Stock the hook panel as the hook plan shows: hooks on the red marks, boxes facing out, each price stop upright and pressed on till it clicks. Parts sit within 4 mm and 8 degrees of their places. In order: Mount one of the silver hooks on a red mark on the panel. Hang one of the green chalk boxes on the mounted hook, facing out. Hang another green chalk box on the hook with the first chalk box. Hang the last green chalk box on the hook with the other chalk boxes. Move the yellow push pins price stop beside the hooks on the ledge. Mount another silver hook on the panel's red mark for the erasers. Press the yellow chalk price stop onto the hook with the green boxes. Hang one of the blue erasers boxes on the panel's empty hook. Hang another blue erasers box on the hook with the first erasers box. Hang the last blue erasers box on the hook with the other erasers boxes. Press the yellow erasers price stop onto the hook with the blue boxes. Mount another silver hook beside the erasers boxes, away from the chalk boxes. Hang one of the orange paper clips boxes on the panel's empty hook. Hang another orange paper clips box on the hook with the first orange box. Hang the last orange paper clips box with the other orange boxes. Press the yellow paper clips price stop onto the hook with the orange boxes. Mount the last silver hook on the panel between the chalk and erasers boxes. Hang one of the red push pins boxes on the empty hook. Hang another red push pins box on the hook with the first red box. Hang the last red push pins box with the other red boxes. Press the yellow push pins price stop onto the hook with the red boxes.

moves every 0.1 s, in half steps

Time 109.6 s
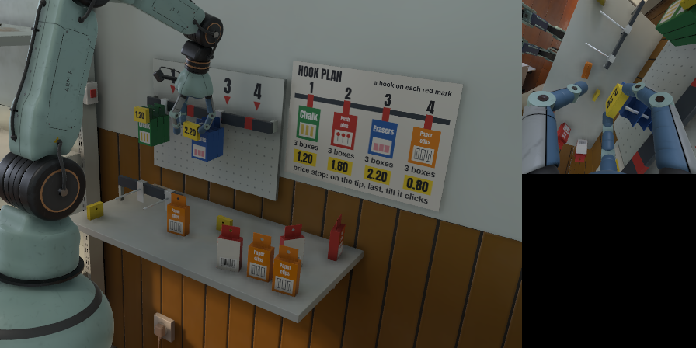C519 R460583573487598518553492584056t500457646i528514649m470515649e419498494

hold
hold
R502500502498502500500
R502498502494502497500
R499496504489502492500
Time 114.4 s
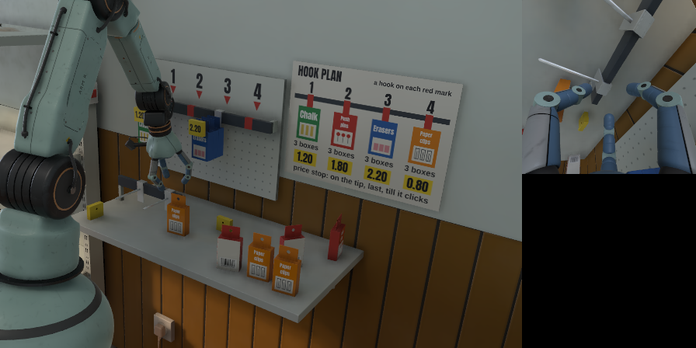C519 R446627586514596522552473581056t500465647i531518646m469518647e420505512

R506534509498498500500t500501500i499500500m501499500
R505530507t500504499i494497499m506496499
R501520504t500502500i498499500m502499500
Rt500505499i494497498m506497498
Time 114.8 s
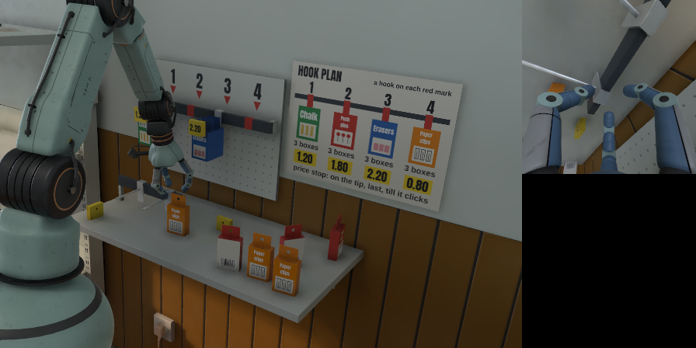C519 R447633587514597521552474582047t500468646i527516646m473515646e422508518

R500502500t500500501i500500501m499501500
hold
Ri502501501m498501501
Rt500504500i496498500m503498501
Rt500505500i495497500
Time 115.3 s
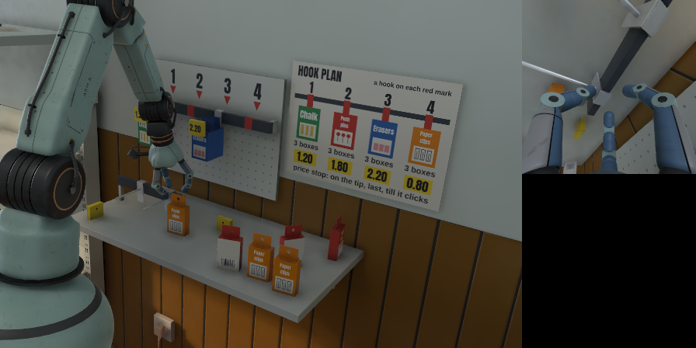C519 R447633587514597522552474582045t500470647i527515647m473516647e422508518

Rt500505500m504498500
Rt500499500i496497500m505497500
Ri495497500m505497500
Ri495497500m505497500
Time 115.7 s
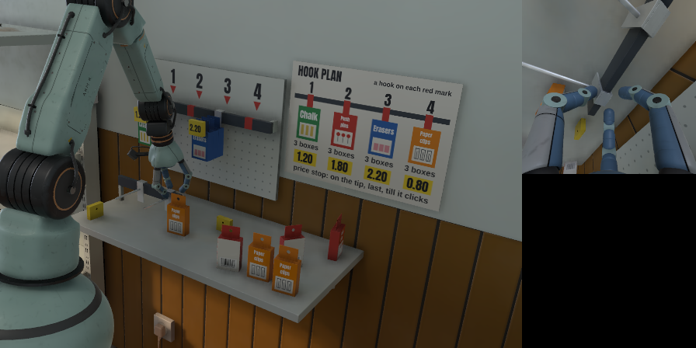C519 R447633587514597522552474582035t500472647i521512647m479512647e422508518

Ri495497500m505497500
Ri495497500m505497500
Ri495497500m505497500
Ri495497500m505497500
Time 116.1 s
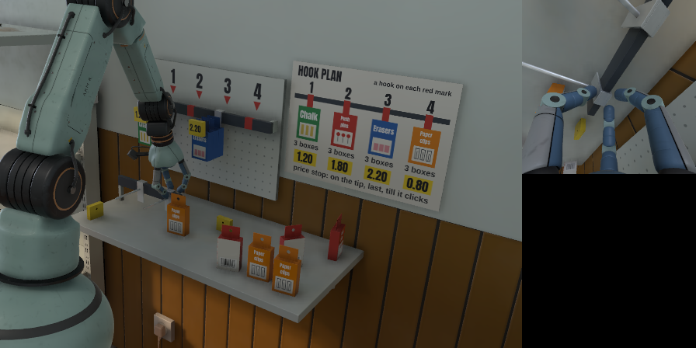C519 R447633587514597522552474582027t500471647i515508647m484509647e422508518

Ri495497500m505497500
Ri495497500m505497500
Ri495497500m505497500
Ri495497499m505497499
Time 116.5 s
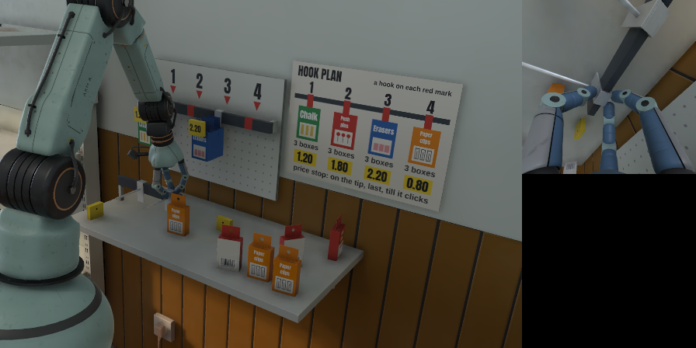C519 R447633587514597522552474582018t500471647i510505647m490506647e422508518

Ri494497499m505497499
Rm505497499
Rt500505498i494496496m506496496
Rt500511497i488493492m512493492
Rt500514495i484491488m516491488
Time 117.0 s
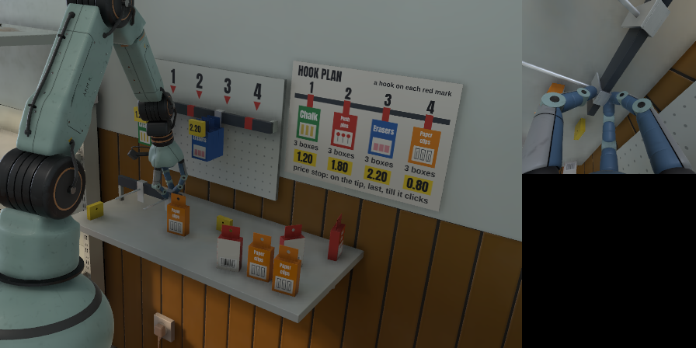C519 R447633587514597522552474582011t500472646i506503646m494503646e422508518

hold
R500496500t500513495i484491489
R500484500
R500472500
R500464500
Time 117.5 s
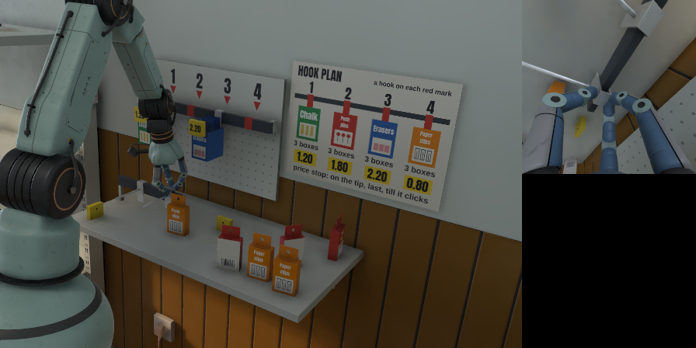C519 R447630587514597522552474582011t500473646i505503646m494503646e422507516

R500462498
R502462490502500498500
R504462478504500499500
R509456463504500499500
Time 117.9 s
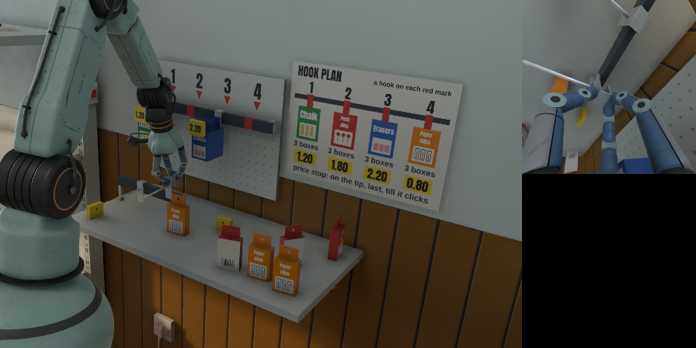C519 R447622585515596523551473581010t500473646i505503646m494503645e420503509

R518446452502496498500
R536432444500490498500m515492490
R553418439500484498500
R565412441498480498500
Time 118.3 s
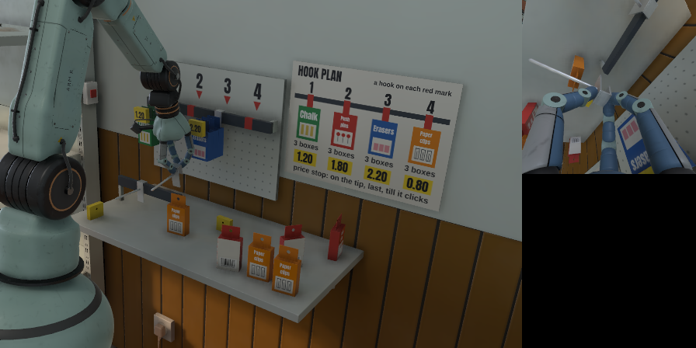C519 R455607573514595526545470584010t500473646i505503646m494503645e416497493

R571412449498480498500
R578412464496484499500
R583412482496488501500
R588418511493498503500
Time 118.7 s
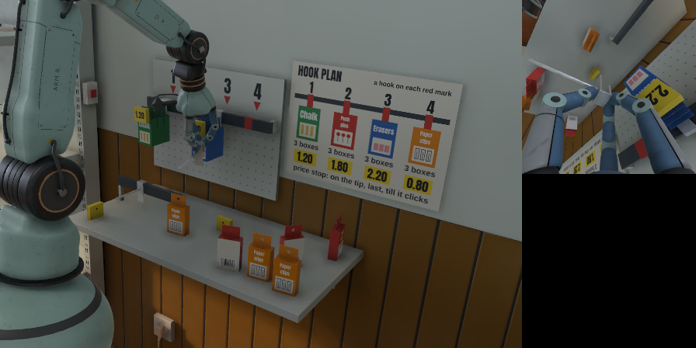C519 R471588565511596526534471589010t500473646i505503646m494503645e414496486

R588426540493508503500
R585436564493516503500
R583446577493522505500
R570458577493520503500
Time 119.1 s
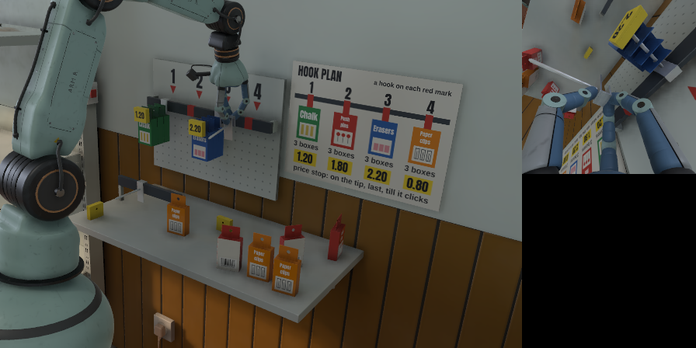C519 R489573576510597520544477587010t500473646i505503646m494503645e426501499

R557470570496518501500
R539482552498512500500
R524492533500508500500
R511498514
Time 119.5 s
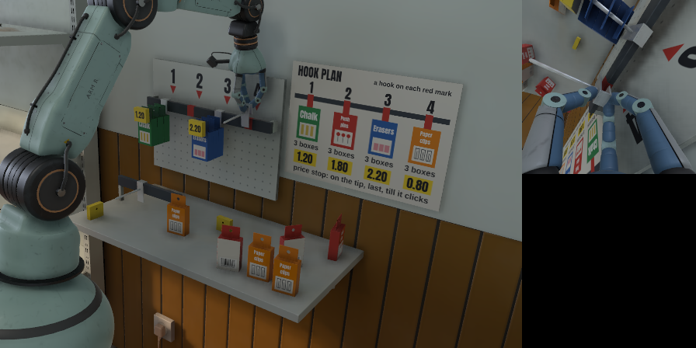C519 R498569588511598517552480583010t500473646i505503646m494503645e435508511

hold
hold
hold
R502500502
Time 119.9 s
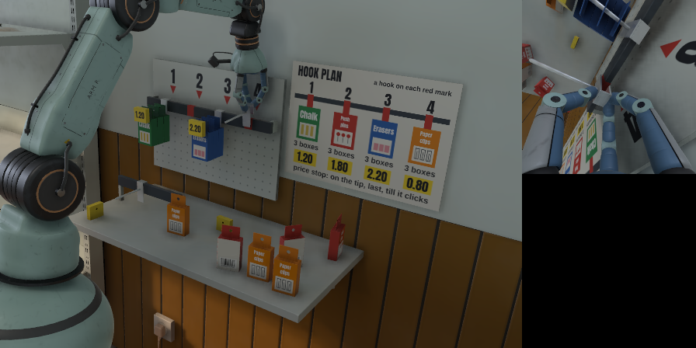C519 R498569588511598517553479582010t500473646i505503646m494503645e436509511

R503502505498500502500
R505506507497500504500
R506508509497500504500
R507506507498500502500
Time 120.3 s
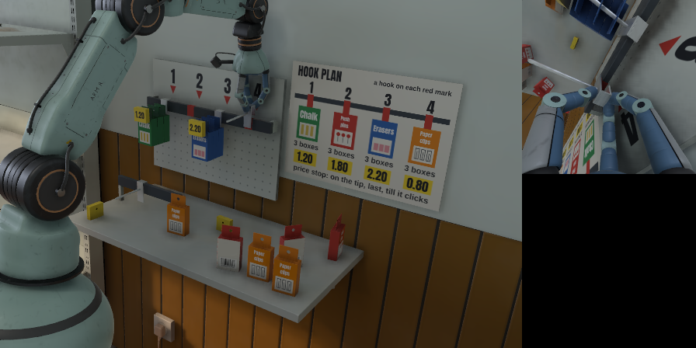C519 R500570590509598516553482583010t500473646i505503646m494503645e438511513

R505508505498500502500
R503508505
R501512504
R502514502
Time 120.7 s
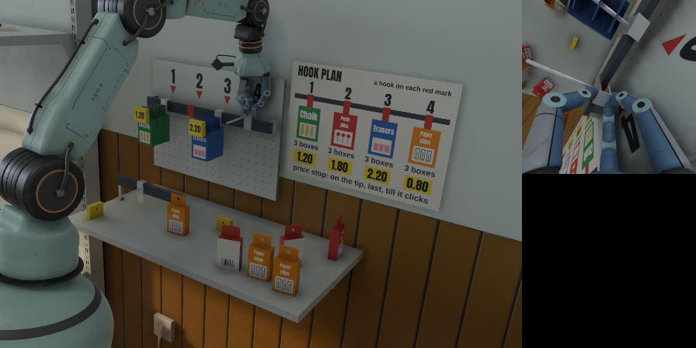C519 R500572590509599515553483583010t500473646i505503646m494503645e439512515

R502514502
R502512502
R502514502
R502518502500498500500
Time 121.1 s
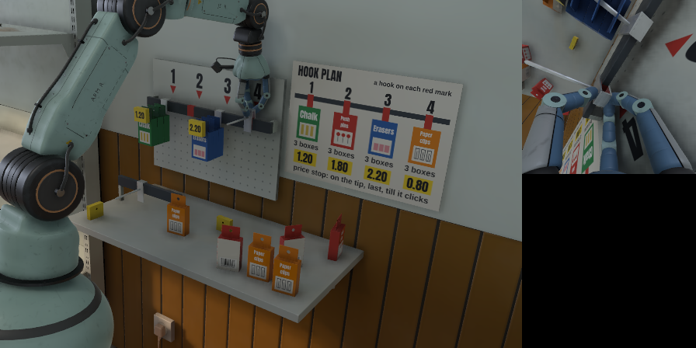C519 R500574590509598516553482583010t500474646i505503646m494503646e438511514

R502500502500500500500
hold
hold
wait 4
R502496502500498500500
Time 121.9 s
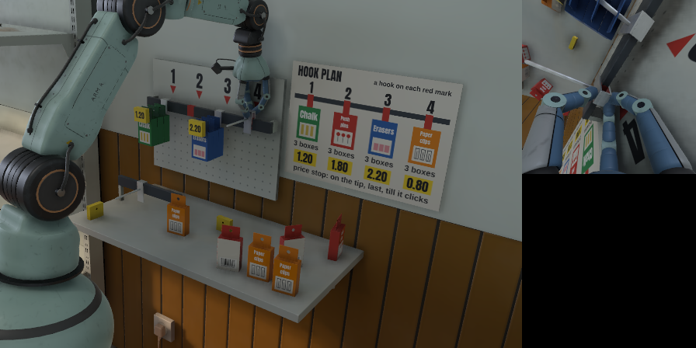C519 R500574590509598516553482583010t500473646i505503646m494503646e438511514

R502498502502498498500
R500500502505500497500
R500504502505500497500
R500508502505500497500
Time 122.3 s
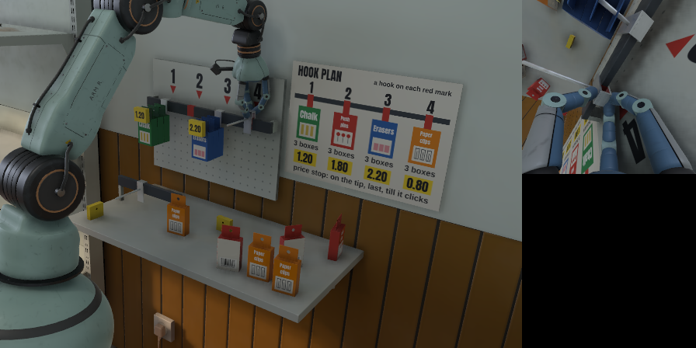C519 R500574590511598519553478582010t500473646i505503646m494503646e437510513

R502510500
R502510500
R502512502
R500512502
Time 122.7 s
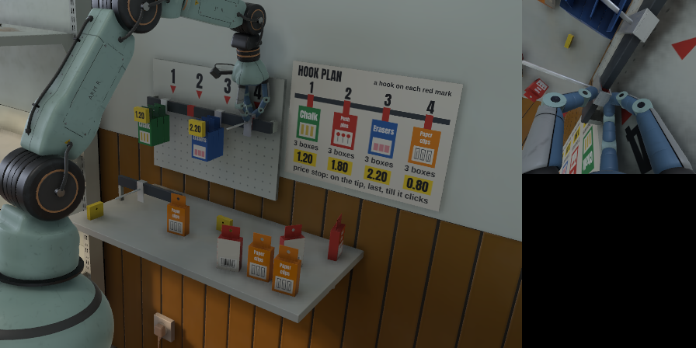C519 R500576590512597519552477582010t500473646i505503646m494503646e437510512

R500510502
R502508502
hold
hold
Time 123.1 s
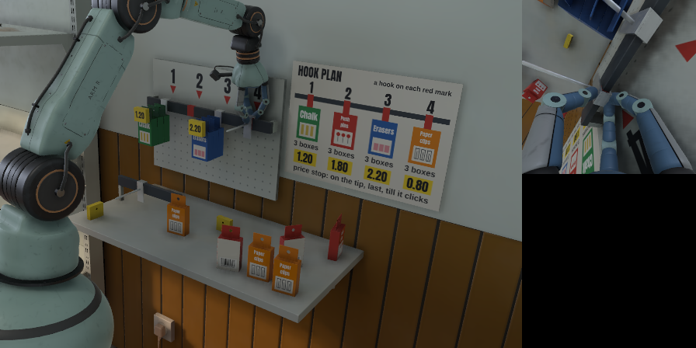C519 R500577590512597520552477582010t500473646i505503646m494503646e436509512

hold
R502506502500500498500
R502508500
R502510500502500498500
R502510500
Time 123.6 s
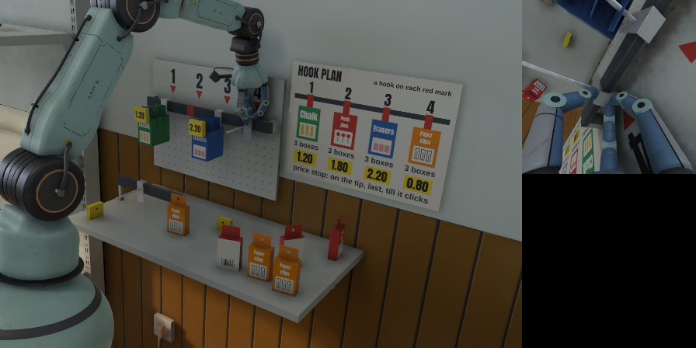C519 R500578590513597521552475582010t500474645i505503646m494504646e436509511

R502510502
hold
hold
R502508500504500499500i486491490m514491491
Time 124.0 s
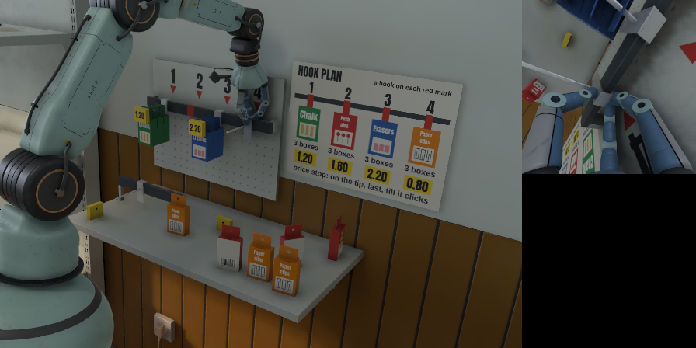C519 R500578590513597521552475582010t500474645i505504646m495504646e436509511

R500506498507500495500t500508498i495496495m505497495
R497504495509500494500t500502500i510505499m490505499
R496498491512500492500t500499501i517509500m483509500
R493484486t500497502i519508501m482508501
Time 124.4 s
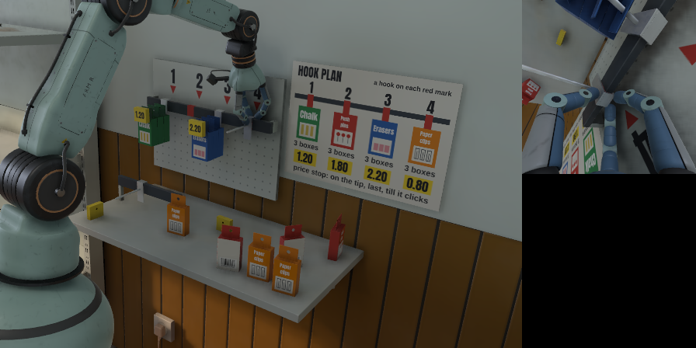C519 R499578589518594528551467580026t500475646i516511646m484511645e433506507

R492470478i516506501m484506502
R499470453497496504500t500499501i507503500m494502501
R511482425494490509500i501500500m499500500
R527506403489484512500i498499500m502499500
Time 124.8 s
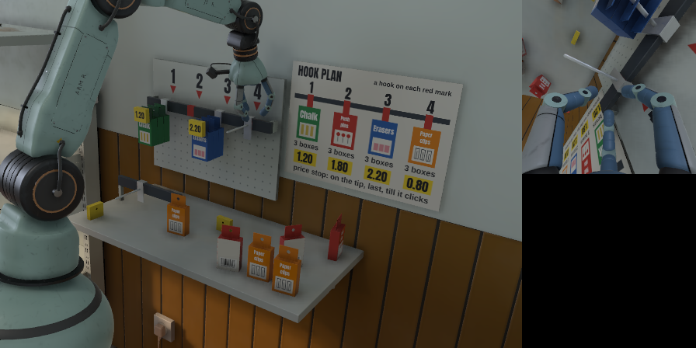C519 R500573576513596526548471583040t500473647i525514646m475514647e430503501

R539532396486480511500
R543550396486478511500
R545558397487478514500
R546558399487478514500
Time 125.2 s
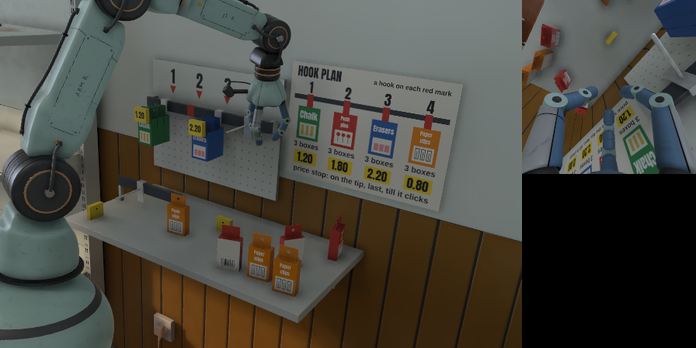C519 R509584554500598518536483592038t500473647i524513646m476513647e435503498

R546560399487478514500
R546562401489478514500
R546564401491478515500
R548564399491480515500
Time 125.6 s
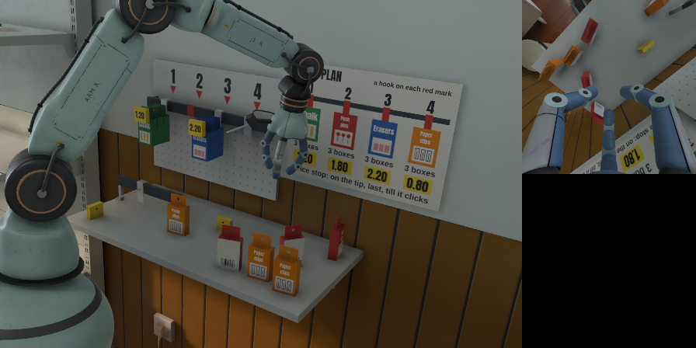C519 R519597532487599510521493598038t500473647i524513646m476513647e448508497

R548564401493480515500
R546564401495478515500
R546564403495478515500
R539560416495482515500
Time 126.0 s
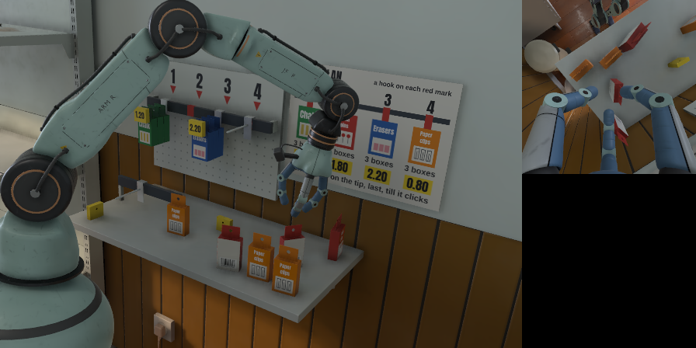C519 R528611510474597504506498600038t500473647i524513646m476513647e463518493

R530556429495486513500
R520544451498490510500
R510528471499494504500
R504512491
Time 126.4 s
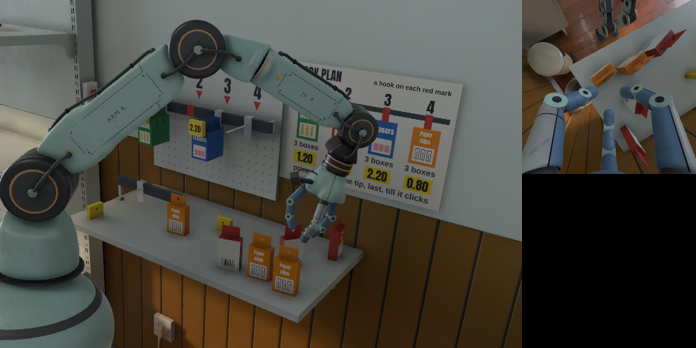C519 R532619501468595501499499600038t500473647i524513646m476513647e472526490

R500504498
hold
hold
R499496494498514500500t500506500i495498500m505497500
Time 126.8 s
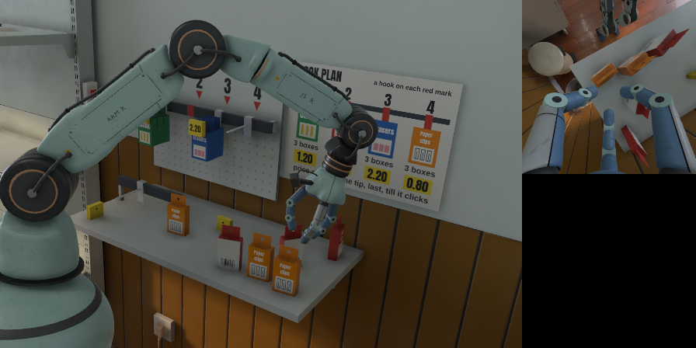C519 R532619501468595501501499600038t500473647i524513646m477513647e473526490

R497494485498528500500i490495500m509495500
R494496476500542500500t500506500i491495500m505498500
R493498472500550502500t500506500i496497500m505498500
R496498477500542502500t500503499i499499499m503499499
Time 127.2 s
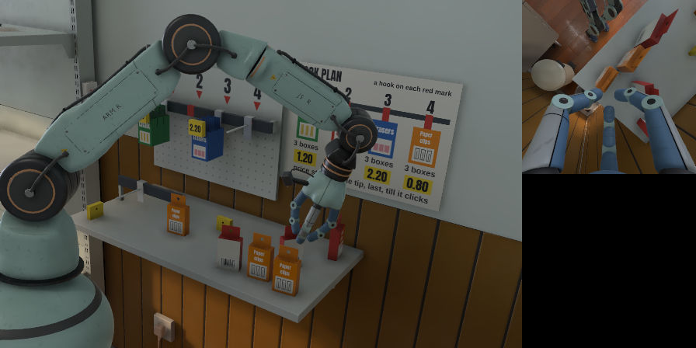C519 R531618496469595510532500595021t500481647i515509647m484510647e471524486

R498500487500526502500t500507497i494496496m509495496
R499502496500512502500t500503499i497499499m503498499
Rt500506498i492496497m506496497
Rt500508497i489494495m509494495
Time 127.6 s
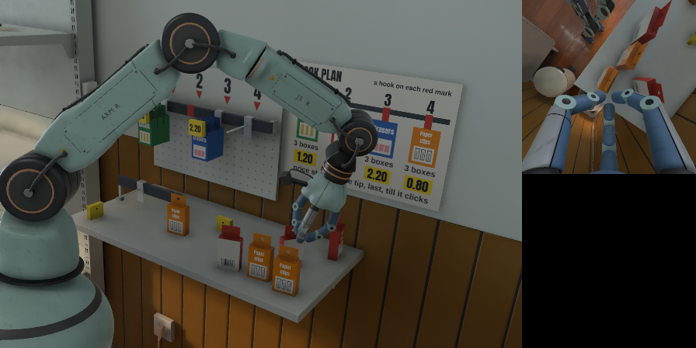C519 R531618495470594513539500592008t500487645i510506644m490506644e471523485

Rt500497501i504502502m497502502
R498502500t500495503i507504504
R496510501t500494503
R492520500
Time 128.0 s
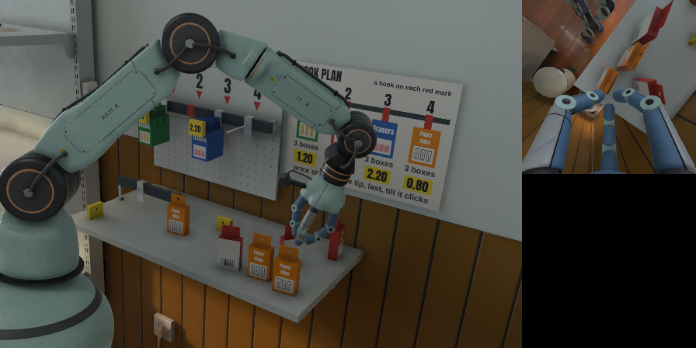C519 R530620495469594513539500592016t500484647i514508646m486508646e471523485

R491530502
R489532504
R491526504
R493516503
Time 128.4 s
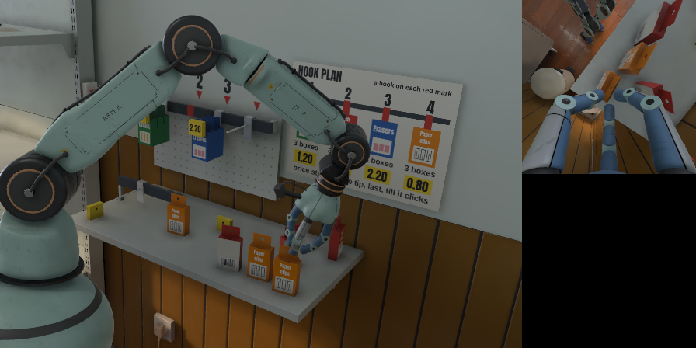C519 R528626496469594513539500592017t500484647i514508647m486508646e472524485

R498508502
hold
hold
Rt500505500i496497500m504497500
hold
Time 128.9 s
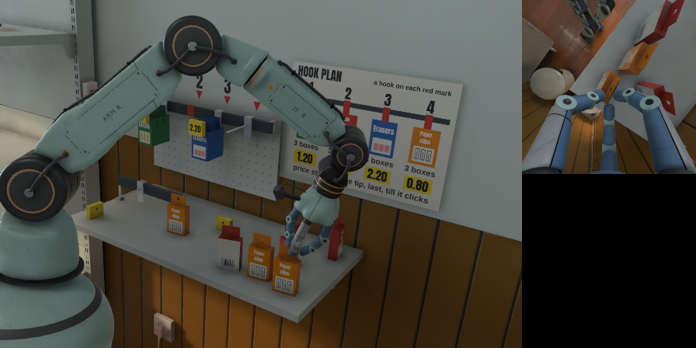C519 R528626496470594513539500592013t500486647i513507647m487507647e472524485

Rt500505500i495497500m504497500
Rt500505500i495497500m505497500
Rt500505500i495497500
Rt500501500i497498500m505497500
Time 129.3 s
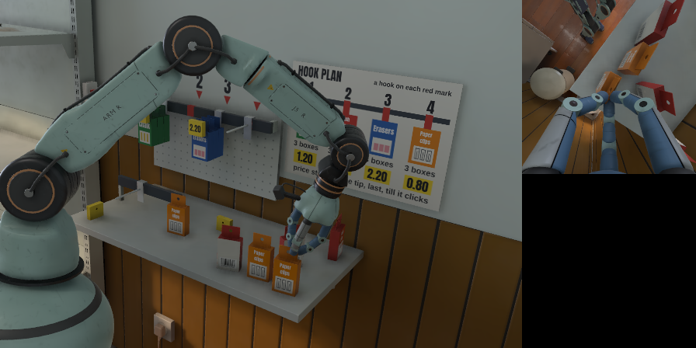C519 R528626496470594513539500592004t500490648i508505648m491505647e472524485

Rt500503498i496497497m504497497
Rt500508495i491494493m508495494
Rt500512493i487492491m511493491
Rm511493492
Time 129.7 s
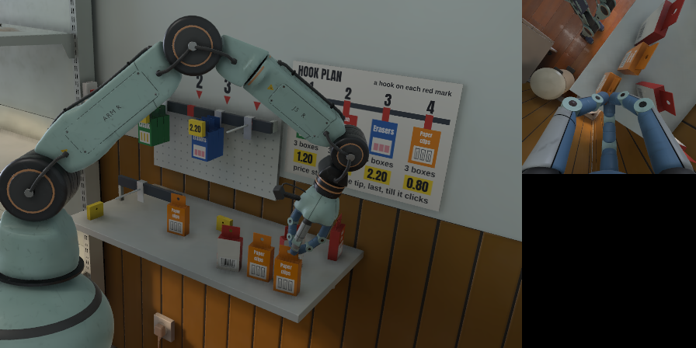C519 R528626496470594513539500592000t500491646i506504646m494504645e472524485

R500498500t500511494i489492493m510492493
R502484500498500498500i488492492m511493493
R505464505499500496500
R504438523498496489500
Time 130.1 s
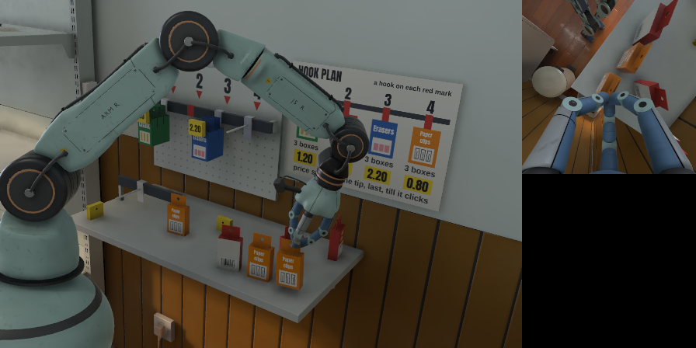C519 R529621497472595512539500592000t500491646i506504646m494504645e470522486

R500420541497494483500
R490408559498494481500
R477406573497496483500
R457418583498500489500
